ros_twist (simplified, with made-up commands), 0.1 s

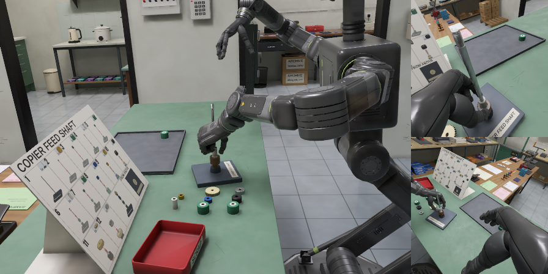R 375 -193 338, -16 39 -91, 92 39 0, 96, tips 15 -12 123, 21 106 124, 4 106 125, -13 107 122, -28 104 102. L 452 132 90, -5 -42 -91, -99 13 0, 14, tips 15 -26 124, 15 -67 125, 6 -44 74, -10 -40 66, -22 -39 60. Base. Camera 364 1199 540, 10 -93 -35, -99 -8 -6

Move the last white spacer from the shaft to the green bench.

right_twist: {linear: {x: 0.000, y: 0.000, z: 0.000}, angular: {x: 0.00, y: 0.00, z: 0.00}}
right_gripper: {position: 0.096}
right_thumb: {thumb_x: 0.000, thumb_y: 0.000, thumb_z: 0.000}
right_index: {index_x: 0.000, index_y: 0.000, index_z: 0.000}
right_middle: {middle_x: 0.000, middle_y: 0.000, middle_z: 0.000}
right_ring: {ring_x: 0.000, ring_y: 0.000, ring_z: 0.000}
right_little: {little_x: 0.000, little_y: 0.000, little_z: 0.000}
left_twist: {linear: {x: 0.000, y: 0.000, z: 0.000}, angular: {x: 0.00, y: 0.00, z: 0.00}}
left_gripper: {position: 0.006}
left_thumb: {thumb_x: 0.000, thumb_y: -0.020, thumb_z: 0.000}
left_index: {index_x: 0.000, index_y: 0.050, index_z: 0.000}
left_middle: {middle_x: 0.000, middle_y: 0.000, middle_z: 0.000}
left_ring: {ring_x: 0.000, ring_y: 0.000, ring_z: 0.000}
left_little: {little_x: 0.000, little_y: 0.000, little_z: 0.000}
cmd_vel: {linear: {x: 0.000, y: 0.000}, angular: {z: 0.00}}
